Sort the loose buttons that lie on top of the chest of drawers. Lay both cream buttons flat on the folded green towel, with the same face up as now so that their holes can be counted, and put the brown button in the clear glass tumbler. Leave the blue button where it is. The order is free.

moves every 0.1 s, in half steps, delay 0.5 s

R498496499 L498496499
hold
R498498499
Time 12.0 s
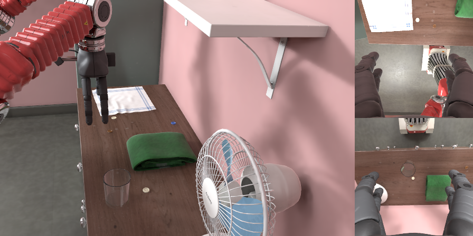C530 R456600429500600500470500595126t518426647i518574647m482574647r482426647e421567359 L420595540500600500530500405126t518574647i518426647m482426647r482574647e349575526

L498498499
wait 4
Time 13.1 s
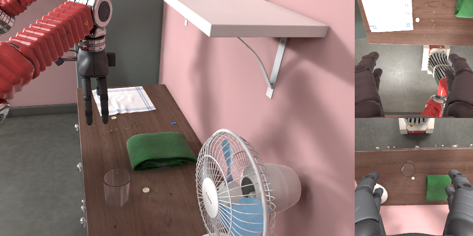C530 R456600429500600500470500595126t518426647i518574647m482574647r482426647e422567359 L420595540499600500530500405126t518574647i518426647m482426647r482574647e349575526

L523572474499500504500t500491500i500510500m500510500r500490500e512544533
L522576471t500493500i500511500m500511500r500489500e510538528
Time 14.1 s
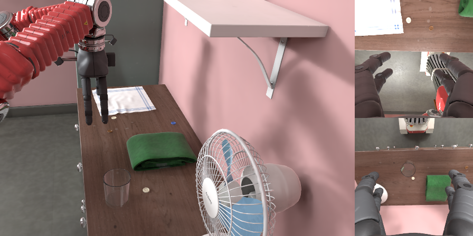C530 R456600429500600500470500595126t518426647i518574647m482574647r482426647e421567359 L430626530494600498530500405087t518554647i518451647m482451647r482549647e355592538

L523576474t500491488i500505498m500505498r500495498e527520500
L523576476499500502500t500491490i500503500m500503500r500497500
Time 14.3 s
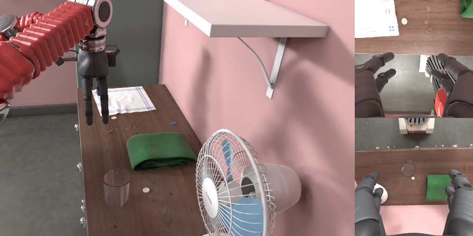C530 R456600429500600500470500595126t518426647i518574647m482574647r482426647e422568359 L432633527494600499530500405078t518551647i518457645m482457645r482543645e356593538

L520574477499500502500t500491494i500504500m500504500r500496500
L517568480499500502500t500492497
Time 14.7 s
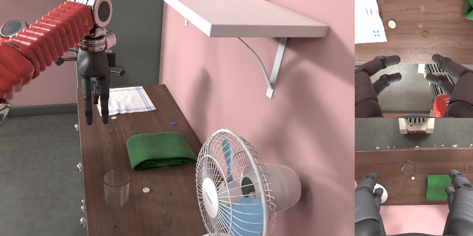C530 R456600429500600500470500595126t518426647i518574647m482574647r482426647e421567359 L437650522491600497530500405053t518539641i518471631m482471631r482529631e362597539

L501520496t500498500i500501500m500501500r500499500
hold
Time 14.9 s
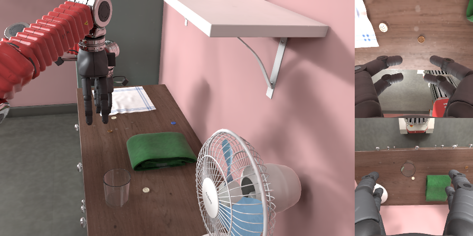C530 R456600429500600500470500595126t518426647i518574647m482574647r482426647e421567359 L440660518489599497530500404043t518532632i518473631m482473631r482527631e367601538

Li500498501m500498501r500502501
hold
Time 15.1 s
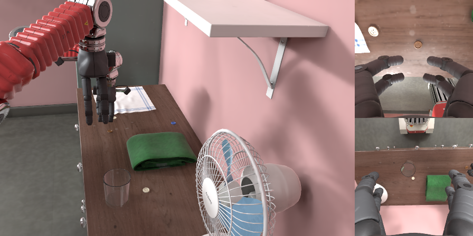C530 R456600429500600500470500595126t518426647i518574647m482574647r482426647e421567359 L442666517489599497530500404037t518528631i518475631m482475631r482525631e369602538

hold
L498498499
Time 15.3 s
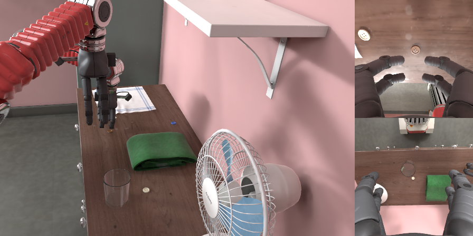C530 R456600429500600500470500595126t518426647i518574647m482574647r482426647e421567359 L443671516488599497530500405033t518526631i518477630m482477630r482523630e370604539

L498496499
hold
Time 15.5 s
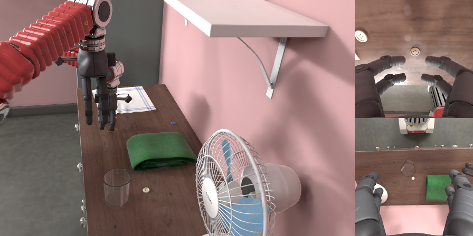C530 R456600429500600500470500595126t518426647i518574647m482574647r482426647e421567359 L443672516488599497530500404031t518525631i518478630m482478630r482522630e370604539

hold
L496504499
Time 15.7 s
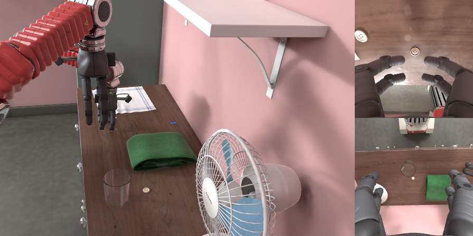C530 R456600429500600500470500595126t518426647i518574647m482574647r482426647e421567359 L443672516489599497530500404031t518524631i518477631m482477631r482523631e370604539

L495518496
L497528497497500501500
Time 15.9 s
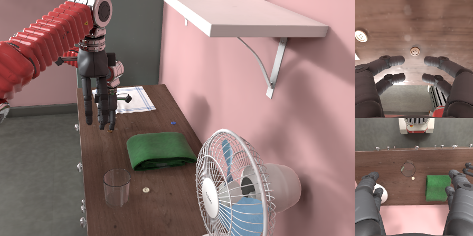C530 R456600429500600500470500595126t518426647i518574647m482574647r482426647e422567359 L443672516489599497530500404031t518524631i518477631m482477631r482523631e370604539

L497530497
L498522499
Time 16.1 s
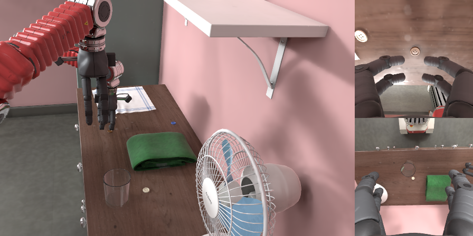C530 R456600429500600500470500595126t518426647i518574647m482574647r482426647e422567359 L443672516489599497530500404031t518524631i518477631m482477631r482523631e370604539

L498514499
L498506499
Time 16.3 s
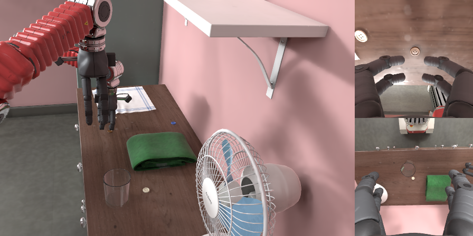C530 R456600429500600500470500595126t518426647i518574647m482574647r482426647e422567359 L442673516489599497530500404031t518524631i518477631m482477631r482523631e370605539

L498504499
hold
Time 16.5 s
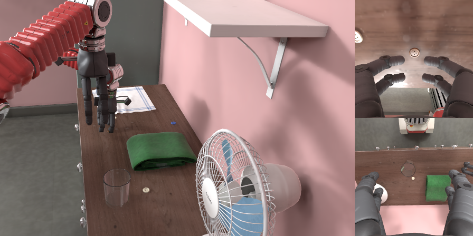C530 R456600429500600500470500595126t518426647i518574647m482574647r482426647e422567359 L442675515488599496530500404031t518524631i518477631m482477631r482523631e371606539

hold
L498500499
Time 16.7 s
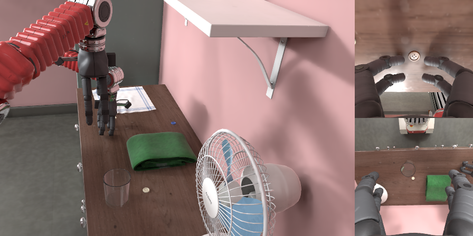C530 R456600429500600500470500595126t518426647i518574647m482574647r482426647e422567359 L442679515488599496530499404031t518524631i518477631m482477631r482523631e371607540

hold
hold
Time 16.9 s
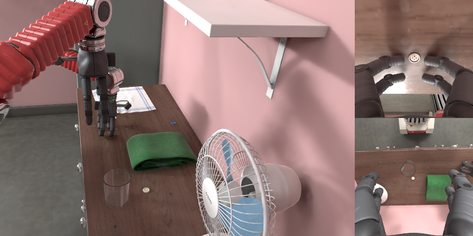C530 R456600429500600500470500595126t518426647i518574647m482574647r482426647e421567359 L442679515488599496530499404031t518524631i518477630m482477631r482523631e371607540

Lt500496500i500503501m500503500r500497500
Lt500495500i500504501m500505500r500495500
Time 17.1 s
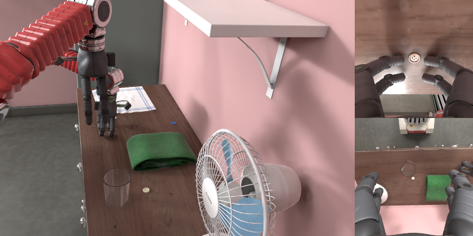C530 R456600428500600500470500595126t518426647i518574647m482574647r482426647e422567359 L442679515488599496530499404031t518524630i518476630m482477631r482523631e371607540

Li500504501
L498498499t500497501i500504501m500505500r500495500
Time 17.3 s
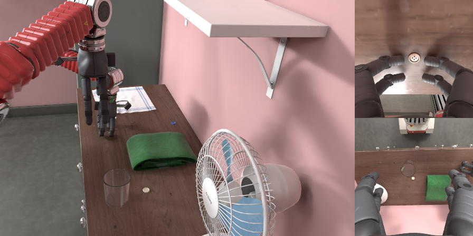C530 R456600428500600500470500595126t518426647i518574647m482574647r482426647e422567359 L442679515488599496530500404031t518524630i518476630m482477631r482523631e371607540

Li500504501m500505500r500495500
Lt500498500i500504501m500505500r500495500
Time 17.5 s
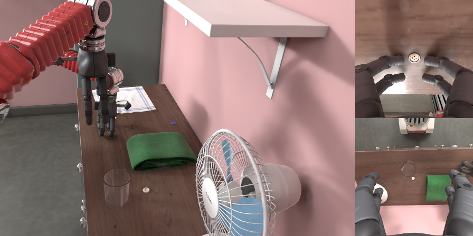C530 R456600429500600500470500595126t518426647i518574647m482574647r482426647e422567359 L442679515488599496530500404031t518524630i518476630m482477631r482523631e371607540

L498500499t500497500i500504500m500505500r500495500
Lt500497500i500505500m500505500r500495500
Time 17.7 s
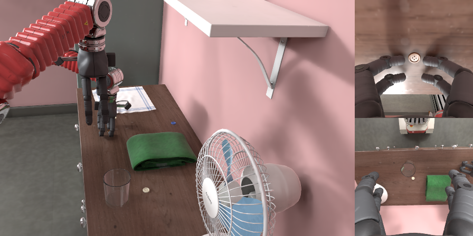C530 R456600429500600500470500595126t518426647i518574647m482574647r482426647e422567359 L442679515488599496530500404026t518521630i518478630m482479631r482521631e371607540

Lt500501500i500500501m500505500r500495500
Lm500505500r500495500
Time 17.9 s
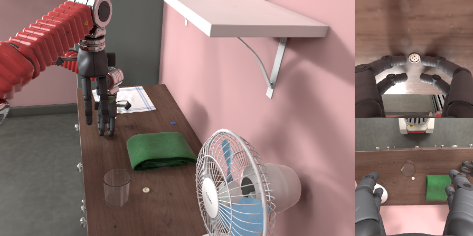C530 R456600429500600500470500595126t518426647i518574647m482574647r482426647e422567359 L442679515488599496530499404021t518518630i518481630m482482631r482518631e371607540

Lm500505500r500495500
L498498499i500499500m500505500r500495500
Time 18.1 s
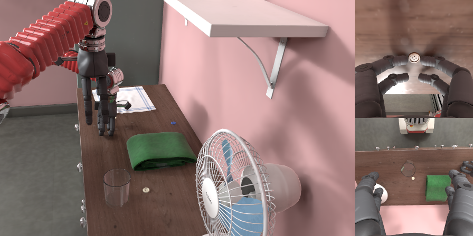C530 R456600429500600500470500595126t518426647i518574647m482574647r482426647e422567359 L442679515488599496530499404019t518518631i518483630m482485631r482515631e371607540

Lt500498500i500501500m500501499r500499499
Lt500496499i500504498m500503497r500497497
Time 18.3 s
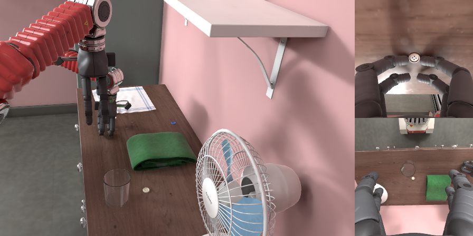C530 R456600428500600500470500595126t518426647i518574647m482574647r482426647e422567359 L442679515488599496530499404017t518517631i518484630m482487631r482513631e371607540

L498500499t500495499i500506498m500504497r500496497
hold
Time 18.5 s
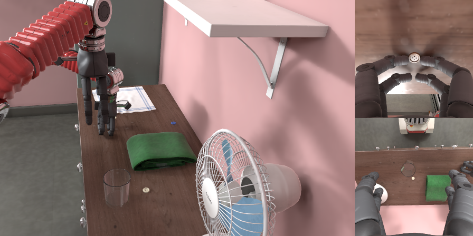C530 R456600429500600500470500595126t518426647i518574647m482574647r482426647e422567359 L442679515488599496530499404017t518518630i518484630m482490631r482510631e371607540

Li500506498m500504498r500496498
L497500501
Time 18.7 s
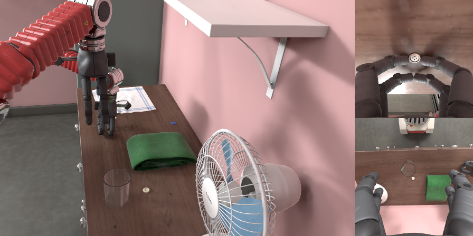C530 R456600429500600500470500595126t518426647i518574647m482574647r482426647e422567359 L442679515488599496530499404018t518518630i518484630m482493631r482507631e371607540

hold
hold
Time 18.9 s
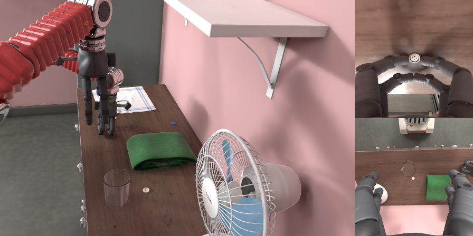C530 R456600429500600500470500595126t518426647i518574647m482574647r482426647e422567359 L442679515488599496530499404017t518517630i518484630m482493630r482507630e371607540

R504498461e515508459 L498492499
R511496421e521512421 L498482499
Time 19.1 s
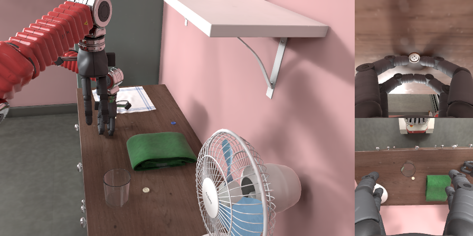C530 R456600428500600500470500595126t518426647i518574647m482574647r482426647e422567359 L442679515488599496530499404016t518516630i518484630m482494629r482506629e371607540

R515496394e512510405 L500460494502496501500
R513496393e501508406 L502442488502494501500
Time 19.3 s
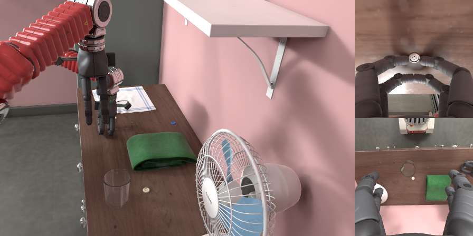C530 R456600428500600500470500595126t518426647i518574647m482574647r482426647e422567359 L442679515488599496530499404016t518516630i518484630m482494629r482506629e371607540

R513496393e498512407 L507436466500492500500
R516496392e495516412 L516438438500492500500
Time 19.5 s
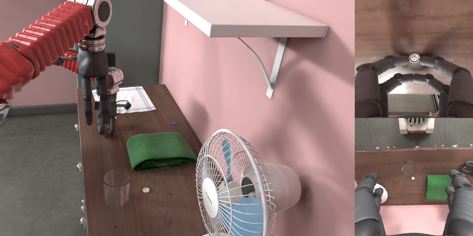C530 R456600428500600500470500595126t518426647i518574647m482574647r482426647e422567359 L442679515488599496530499404016t518516630i518484630m482494629r482506629e371607540

R516498392e493518418 L522454417500494500500
R514496397e491520424 L525466409500494500500
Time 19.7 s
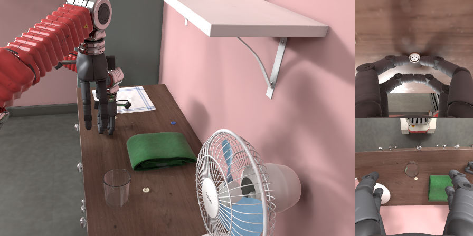C530 R458600418500600500470500596126t518426647i518574647m482574647r482426647e424569346 L442677515488599496530499405016t518516631i518485630m482494629r482506629e371606539

R510496417e492518441 L524476405500492500500
R507498439e494514460 L524480405500492500500
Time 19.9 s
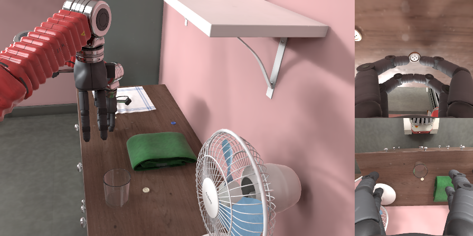C530 R459600409500600500470500595126t518426647i518574647m482574647r482426647e424570341 L442673515488599496532500405015t518516631i518485630m482494629r482506629e371605539

R504498468 L524480405500494500500
L524480405498494499500
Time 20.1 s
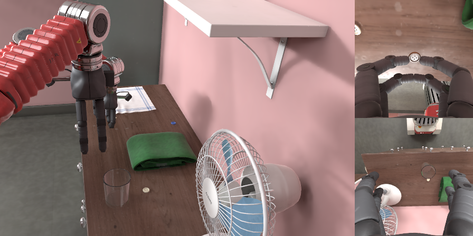C530 R461600398500600501470499595126t518426647i518574647m482574647r482426647e424571331 L444666508488599496535500406015t518516631i518485630m482494629r482506629e373601536

R498496499 L525482403498492499500
L527482404501492498500e541482438
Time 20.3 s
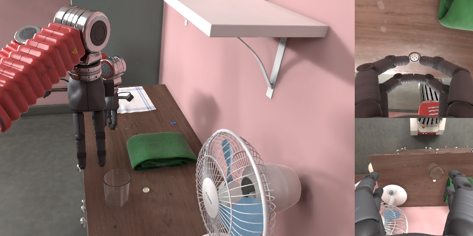C530 R462600387500600501470499595126t518426647i518574647m482574647r482426647e423573323 L447663499488599496537500407015t518516631i518485630m482494629r482506629e377598531

L525480403501494498500e540482433
L524478405500494500500e539488431
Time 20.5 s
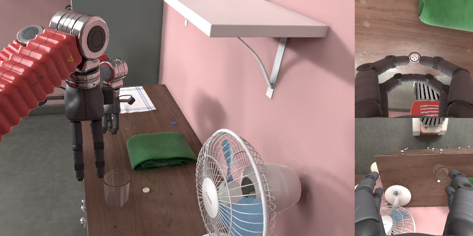C530 R463600379500600501470499595126t518426647i518574647m482574647r482426647e422575317 L450660486488599496540501408015t518516631i518485630m482494629r482506629e385595523

L524480405498492499500e540494429
R498498499 L526482405498492499500e536496428
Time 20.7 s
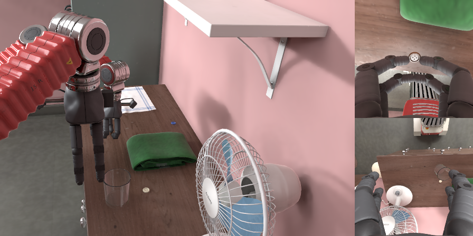C530 R464600379500600500470500595126t518426647i518574647m482574647r482426647e422575317 L452659478488599495541500409015t518516631i518485630m482494629r482506629e387594521

L525480403501494498500
L523480402501494498500
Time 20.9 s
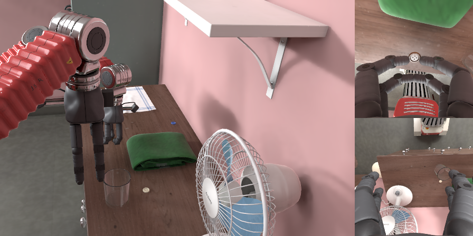C530 R464599379500600500470500595126t518426647i518574647m482574647r482426647e422575317 L455657468489599495544501410015t518516631i518485630m482494629r482506629e392593514

L524486407500492500500t500495497
L522492419498492499500
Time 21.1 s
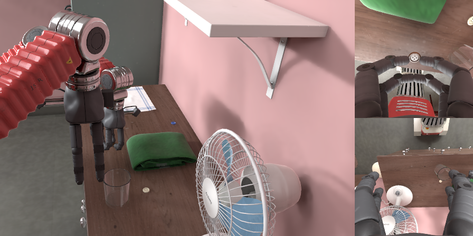C530 R463600379500600500470500595126t518426647i518574647m482574647r482426647e422575317 L459655456488599495547501412015t518516631i518485630m482494629r482506629e398591502

L515502440
L508510463
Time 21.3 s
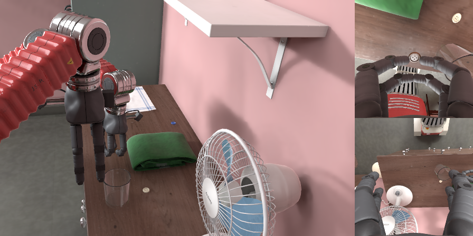C530 R464600379500600500470500595126t518426647i518574647m482574647r482426647e422575317 L461654448489599494549500413015t518516631i518485630m482494629r482506629e400591498

L504508482
hold
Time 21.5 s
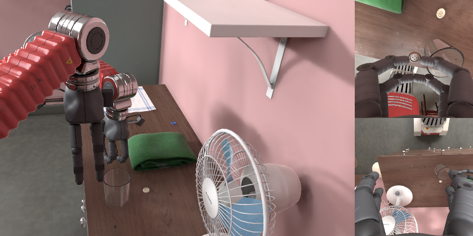C530 R463599379500600500470500595126t518426647i518574647m482574647r482426647e422575317 L464652438489599495551501414015t518516631i518485630m482494629r482506629e404591489

L498498499
hold
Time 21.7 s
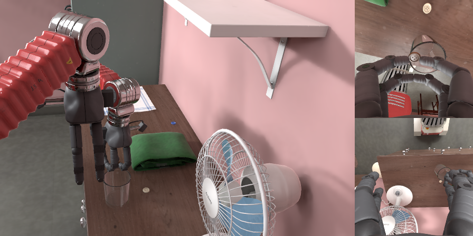C530 R464600379500600500470500595126t518426647i518574647m482574647r482426647e422575317 L466651429489599494553501415015t518516631i518485630m482494629r482506629e407592481

hold
hold
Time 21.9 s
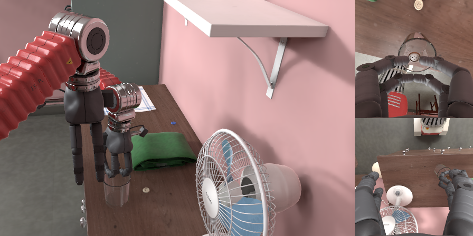C530 R463600379500600500470500595126t518426647i518574647m482574647r482426647e422575317 L467653424490599494554500416015t518516631i518485631m482494629r482506629e409594477

R498496499
R496494499
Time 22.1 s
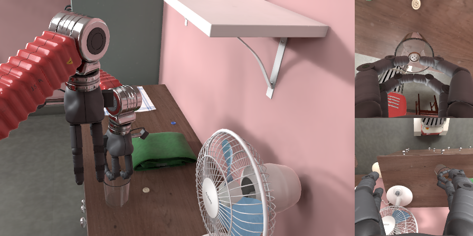C530 R464600379500600500470500595126t518426647i518574647m482574647r482426647e422575317 L468653423490599494554500416015t518516631i518485631m482494629r482506629e409594477

hold
hold
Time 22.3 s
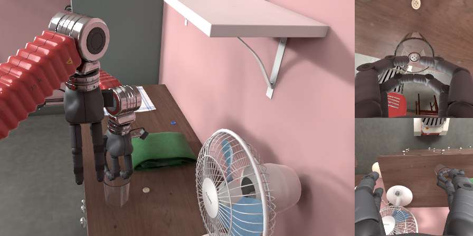C530 R463600379500600500470500595126t518426647i518574647m482574647r482426647e422575317 L468653423490599494554500416015t518516631i518485631m482494629r482506629e409594477

hold
L498504499
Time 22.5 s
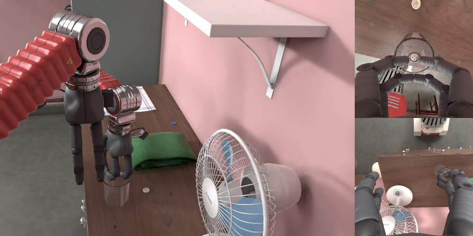C530 R463600379500600500470500595126t518426647i518574647m482574647r482426647e422575317 L468653423490599493554500416015t518516631i518485631m482494629r482506629e409594478

L497512497
L496514499
